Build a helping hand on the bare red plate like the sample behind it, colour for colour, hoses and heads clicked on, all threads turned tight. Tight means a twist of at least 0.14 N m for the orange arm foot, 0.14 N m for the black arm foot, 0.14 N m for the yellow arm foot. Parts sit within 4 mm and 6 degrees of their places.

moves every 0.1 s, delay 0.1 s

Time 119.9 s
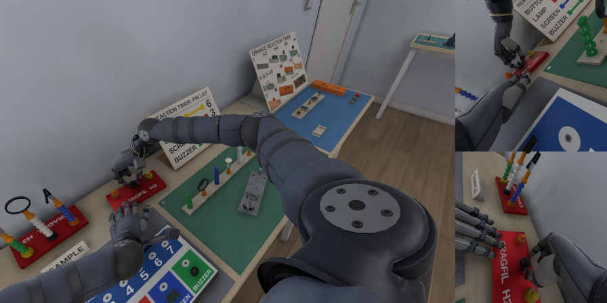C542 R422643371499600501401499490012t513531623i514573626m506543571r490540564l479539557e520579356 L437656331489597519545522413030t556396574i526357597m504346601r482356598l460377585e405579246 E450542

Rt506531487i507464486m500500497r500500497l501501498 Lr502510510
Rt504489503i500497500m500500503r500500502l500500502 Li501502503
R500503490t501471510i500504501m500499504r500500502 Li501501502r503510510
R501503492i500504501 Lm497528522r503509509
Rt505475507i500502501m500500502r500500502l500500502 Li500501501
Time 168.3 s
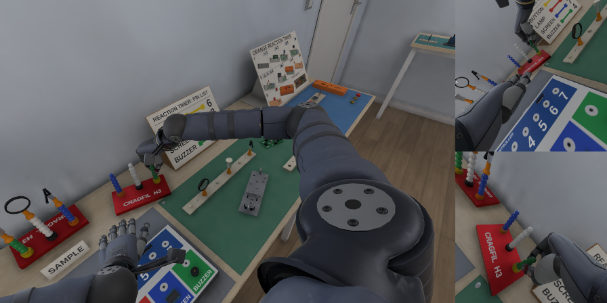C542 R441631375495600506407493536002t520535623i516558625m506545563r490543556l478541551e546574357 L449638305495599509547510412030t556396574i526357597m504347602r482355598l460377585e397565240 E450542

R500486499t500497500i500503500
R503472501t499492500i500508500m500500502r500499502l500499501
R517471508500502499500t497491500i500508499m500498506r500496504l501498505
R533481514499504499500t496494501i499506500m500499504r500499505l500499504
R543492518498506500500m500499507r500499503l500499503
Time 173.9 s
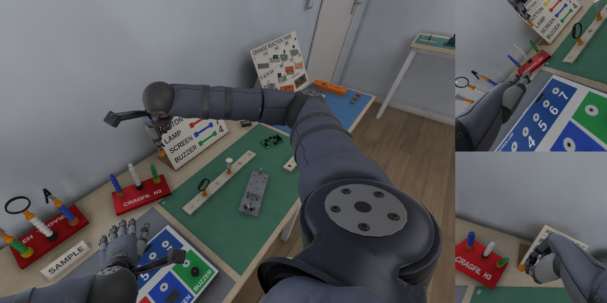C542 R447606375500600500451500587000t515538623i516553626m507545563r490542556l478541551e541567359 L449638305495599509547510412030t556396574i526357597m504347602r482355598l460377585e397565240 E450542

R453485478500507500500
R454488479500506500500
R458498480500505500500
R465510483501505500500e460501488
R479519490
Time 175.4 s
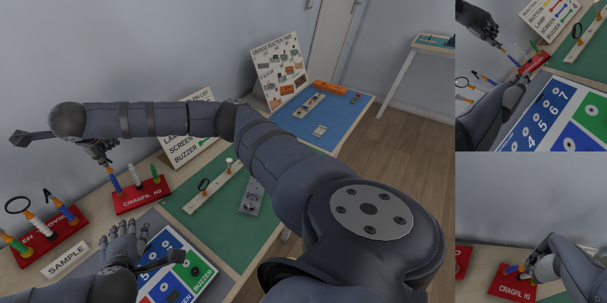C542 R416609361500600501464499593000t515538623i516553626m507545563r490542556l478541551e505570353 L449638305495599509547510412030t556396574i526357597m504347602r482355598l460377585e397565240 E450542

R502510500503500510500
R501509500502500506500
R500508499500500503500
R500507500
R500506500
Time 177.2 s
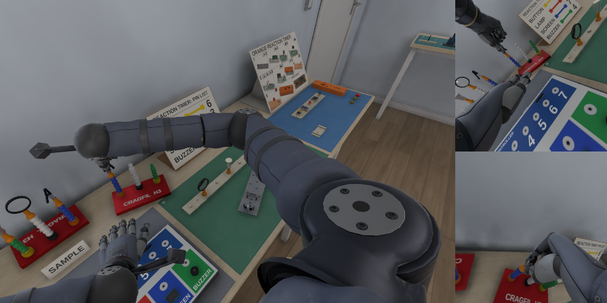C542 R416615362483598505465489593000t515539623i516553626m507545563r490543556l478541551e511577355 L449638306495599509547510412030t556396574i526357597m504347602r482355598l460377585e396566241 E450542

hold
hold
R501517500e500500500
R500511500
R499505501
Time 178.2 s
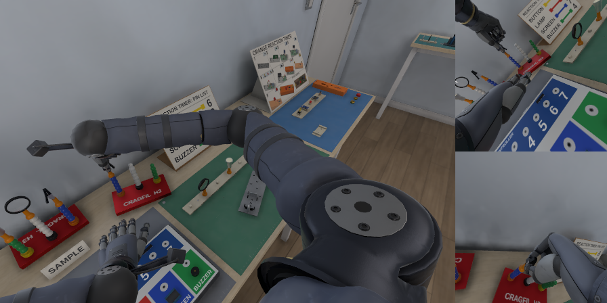C542 R416614361485599504465491593000t514538623i516553626m507545563r490543556l478541551e511575354 L449638305495599509547510412030t556396574i526357597m504347602r482355598l460377585e397565240 E450542

R500501500
R500503500
R500505500
R501508500
R501511500
R501514500
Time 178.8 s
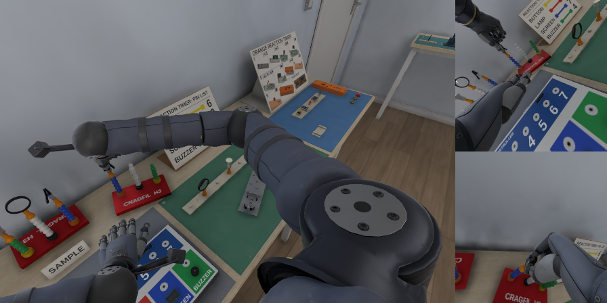C542 R416615361484599504465490593000t514538623i516553626m507545563r490543556l478541551e511575355 L449638305495599509547510412030t556396574i526357597m504347602r482355598l460377585e397566240 E450542

R501514500500500499500
hold
hold
R501517501
R502521501
R502524501
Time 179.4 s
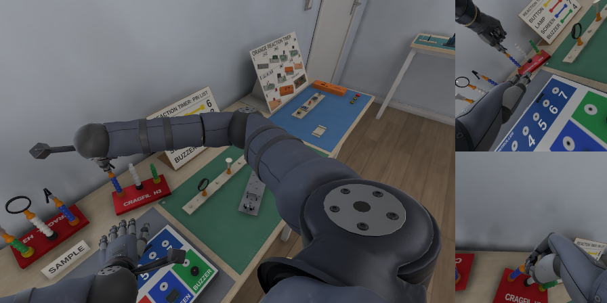C542 R416615362483598505465489593000t514539623i516553626m507545563r490543556l478541551e511576355 L449638305495599509547510412030t556396574i526357597m504347602r482355598l460377585e397566240 E450542

R502527501
hold
R502526501
hold
hold
R501520501
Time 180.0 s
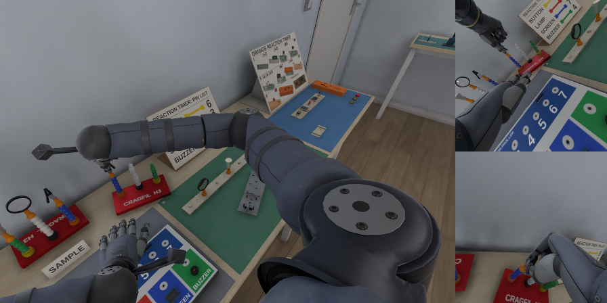C542 R416615362482598506465488593000t514539623i516553626m507545563r490543556l478541551e512577356 L449638306495599509547511412030t556396574i526357597m504347602r482355598l460377585e396566241 E450542

R500513501
R499506501
R499500500
R500499500
R500500500
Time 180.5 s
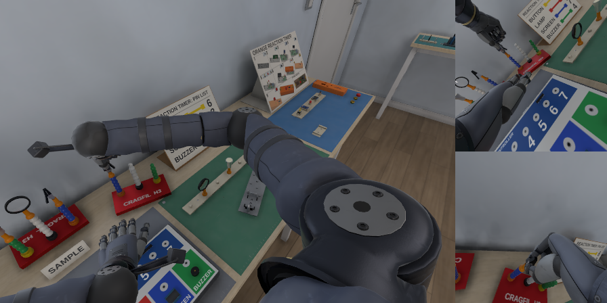C542 R416614361485599504465490593000t514538623i516553626m507545563r490543556l478541551e512576354 L449638305495599509547510412030t556396574i526357597m504347602r482355598l460377585e397565240 E450542

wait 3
R500502500500499500500t502510497i502489496
R500503500500498500500t500501500i500499500
R500503500500498500500t500499500i500501500
R500501500t500497500i500502500
R500488500500499500500t500496500i500503500e501490503
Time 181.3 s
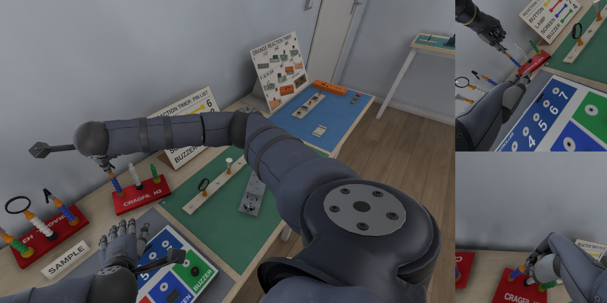C542 R416615361485599504463490592000t514537624i516554626m507545563r490543556l478541551e512576354 L449638305495599509547510412030t556396574i526357597m504347602r482355598l460377585e397565240 E450542

R502474500t501491500i499510499m500500502r500499502l500499501
R513471503500500499500t501484500i499518499m500498506r500500504l500499504
R526479507499500498500t501486501i499517500m500499504r500499504l500499503
R537495511499499498500m500499507l501499505
R544509513499499498500m500500506r500497504l501499504
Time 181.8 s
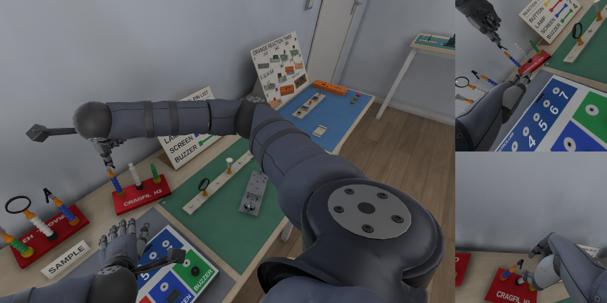C542 R422604363486599504462491592020t515522624i515571625m507544568r490543560l478540554e517570357 L449638305496599509547510412030t556396574i526357597m504347602r482355598l460377585e397565240 E450542

R548515514499500498500r500498504l501499504
R548515514499499497500r500499504l500500502e548497501
R548514513499499497500m500500501l500500501e549492499
R548514513499500497500r500500502l500500501
R548515513499500497500
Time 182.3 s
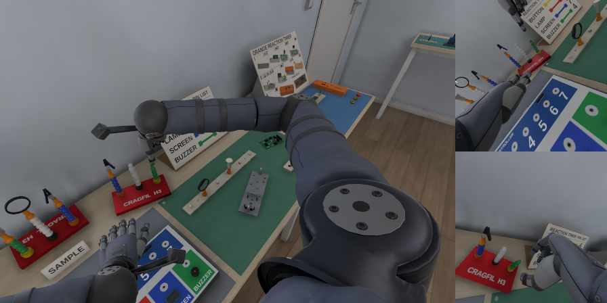C542 R448611370490599502460494592026t515519625i515575626m507544573r490540565l479539559e543569359 L449638305495599509547510412030t556396574i526357597m504347602r482355598l460377585e397565240 E450542

R547514514500499498500
R547514514500499498500
R548514513499499497500
R548515513499500497500
R548515513499500497500
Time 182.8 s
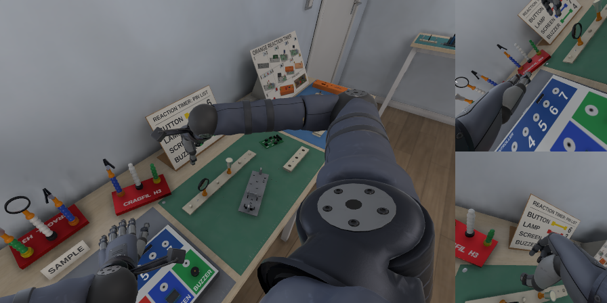C542 R475619378495600501459497591026t515519625i515575626m507544574r490540566l479539560e568564353 L449638305495599509547510412030t556396574i526357597m504347602r482355598l460377585e397565240 E450542

R546514513
R544513513499499498500
R537511510
R527508507500500498500
R514504504
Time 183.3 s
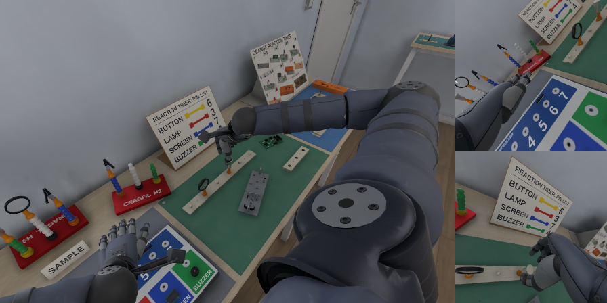C542 R499626385499600500458500591026t515519625i515575626m507544574r490540566l479539560e585555343 L449638305495599509547510412030t556396574i526357597m504347602r482355598l460377585e397565240 E450542

R504501502
hold
hold
hold
R499507499t500505500i500495500
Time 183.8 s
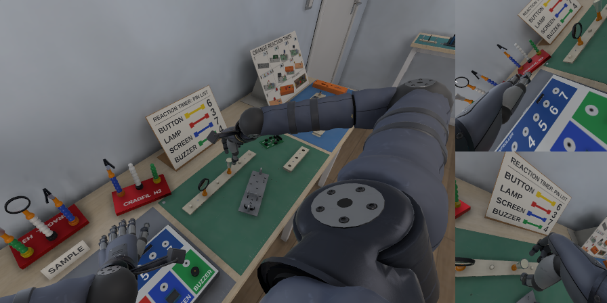C542 R503627386500600500458500591026t515519625i515575626m507544574r490540566l479539560e587553342 L449638305495599509547510412030t556396574i526357597m504347602r482355598l460377585e397565240 E450542

R498514499t500506500i500494500
R498517500i500494500
R499516501t500505500i500493500
R500514500t500505500i500494500
R500510499t500505500i500493500
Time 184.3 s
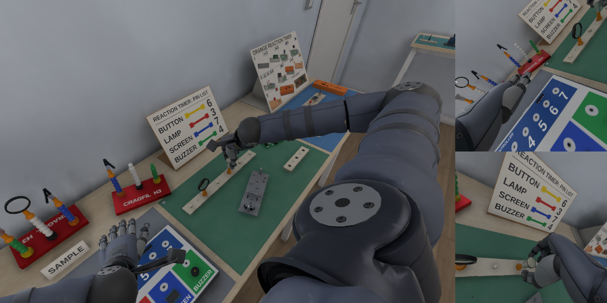C542 R502635386500600500458500591014t515526625i515566626m507544574r490540566l479539560e585555343 L449638305495599509547510412030t556396574i526357597m504347602r482355598l460377585e397565239 E450542

Rt500505500i500493500
Rt500505500i501493500
Rt500505500
R500500500t500506498i501492497r500500499l500500499
Rt501512496i502486495m500500497r500500497l501500497
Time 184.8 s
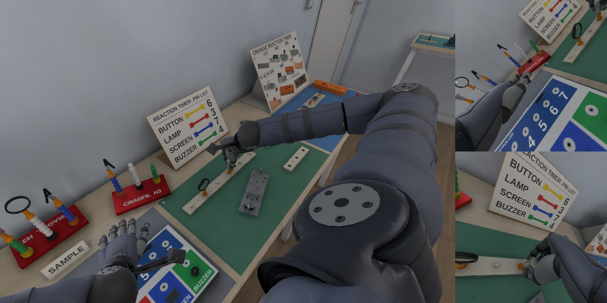C542 R502637386500600500458500591007t515530625i516560627m507544574r490540566l479539560e584556344 L449638305495599509547510412030t556396574i526357597m504347602r482355598l460377585e397565240 E450542

Rt502518493i503481492
Rt502518494i503483493m500500497r500500497l501501497
R499497499t502518494i503482493m500500497r500500497l501500497
R495486499m500500497r500500497
R489475498m500500497r500500497l500500498
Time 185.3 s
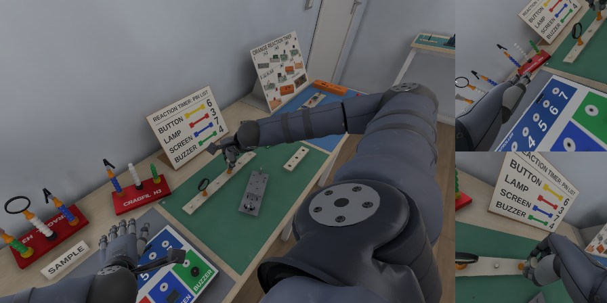C542 R502636386500600500458500591005t515531624i516558626m507544570r490540561l479539555e584556344 L449638305495599509547510412030t556396574i526357597m504347602r482355598l460377585e397565239 E450542

R474474495500499500500
R459480492m500500497r500501497l500500498
R452484491500499500500
R451485491500499500500m500500497l500501498e462515520
R451484491500499500500
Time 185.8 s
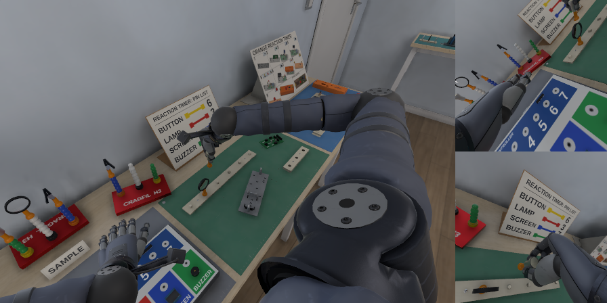C542 R483624382500600500457500590005t515531624i516558626m507544566r491540558l479539553e576561349 L449638305495599509547510412030t556396574i526357597m504347602r482355598l460377585e397565239 E450542

R451483491500499500500m500501498r499501499
R452485490500498500500
R452485491m500501499r499501499l500501499
R453485491
R455485491500499500500
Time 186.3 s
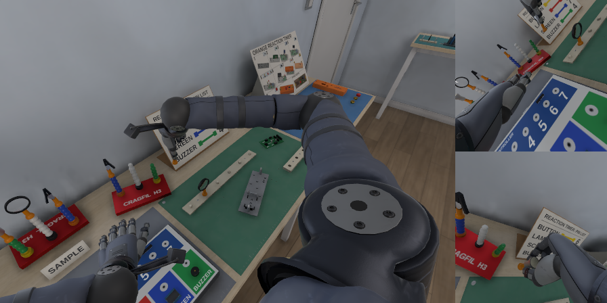C542 R456615377500600500455500589006t515531624i516558626m507545563r490542556l478541551e551568357 L449638305495599509547510412030t556396574i526357597m504347602r482355598l460377585e397565240 E450542

R463488493r500502499
R473491495
R486495497
hold
hold
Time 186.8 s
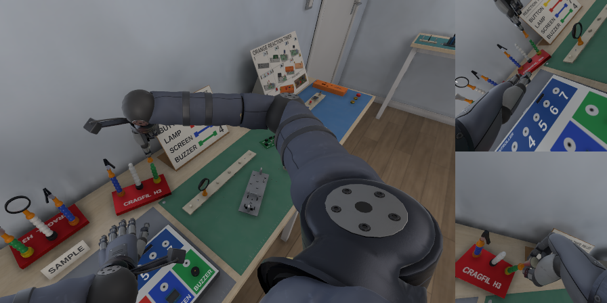C542 R441610374501600500454501589006t515531624i516558626m507545563r490543555l478542551e533569359 L449638305495599509547510412030t556396574i526357597m504347602r482355598l460377585e397565240 E450542

hold
hold
hold
R499505500
R499510501500500499500
R499511501
